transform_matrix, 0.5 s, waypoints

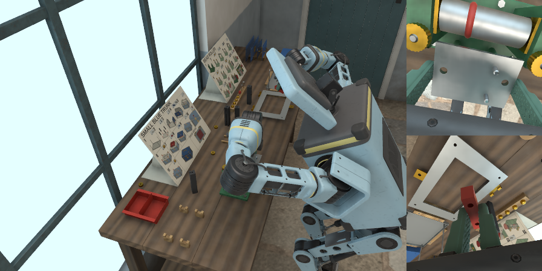R 384 -402 207, 32 -24 -92, 61 79 0, 13. L 392 108 145, 0 0 -100, 0 -100 0, 99. Base. Camera 134 1076 1083, 34 -71 -62, -92 -38 -7
right matrix: -0.726 0.609 0.321 0.384 0.558 0.794 -0.244 -0.402 -0.403 0.002 -0.915 0.207; gripper: 0.013
left matrix: 1.000 0.002 0.001 0.392 0.002 -1.000 -0.004 0.108 0.001 0.004 -1.000 0.145; gripper: 0.099
base: 0.000 0.000 0.000

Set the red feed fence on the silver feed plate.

right matrix: -0.726 0.609 0.321 0.384 0.557 0.794 -0.244 -0.402 -0.403 0.002 -0.915 0.207; gripper: 0.000
left matrix: 1.000 0.002 0.002 0.392 0.002 -1.000 -0.006 0.109 0.002 0.006 -1.000 0.102; gripper: 0.088
